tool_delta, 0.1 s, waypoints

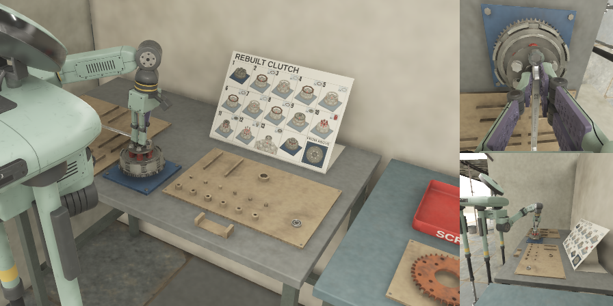R -237 734 1252, -15 99 -6, -46 -12 -88, 10. Base. Camera 856, 1 53 85, 100 -3 0

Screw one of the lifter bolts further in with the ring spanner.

R509488498507494561490 B500500500
